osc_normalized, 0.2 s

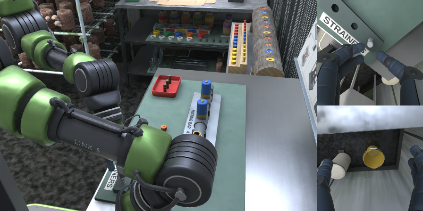R 624 -271 88, 0 0 -100, 100 0 0, 126, tips 0 -75 146, 12 74 147, -12 74 147. L 506 -90 76, -3 4 -100, 60 -80 -5, 19, tips 0 18 145, 12 -18 147, -12 -17 147. Base. Camera 728 -549 617, -20 79 -58, 98 21 -4

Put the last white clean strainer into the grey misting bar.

[0.000, 0.000, 0.000, 0.000, 0.000, 0.000, -1.00, 0.000, 0.000, 0.000, 0.000, 0.000, 0.000, 0.000, 0.000, 0.000, 0.000, 0.011, 0.001, 0.000, 0.000, 0.000, 0.70, 0.000, 0.000, 0.000, 0.000, 0.000, 0.000, 0.000, 0.000, 0.000, 0.000, 0.000, 0.000]
